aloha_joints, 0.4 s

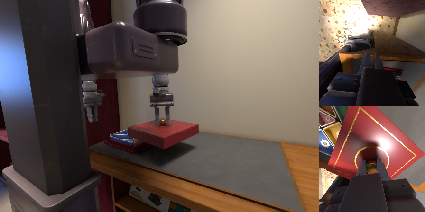R joints -33 35 46 109 3 -10 -3, 261 -60 132, 0 -1 -100, 53 -85 1, 31. L joints 47 41 43 112 1 -16 36, 214 358 116, 0 0 -100, 99 -10 0, 16. Torso joints 885. Base. Camera -289 -400 300, 83 53 -15, 54 -84 -4
[0.828, 0.721, 0.744, 1.955, 0.013, -0.283, 0.627, 0.17, -0.578, 0.611, 0.811, 1.900, 0.061, -0.175, -0.045, 0.33, 0.885, 0.000, 0.000, 0.000]

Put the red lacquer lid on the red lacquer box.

[0.828, 0.721, 0.744, 1.955, 0.010, -0.284, 0.629, 0.17, -0.836, 0.734, 0.636, 1.714, 0.002, 0.053, 0.197, 0.01, 0.886, 0.000, 0.000, 0.000]
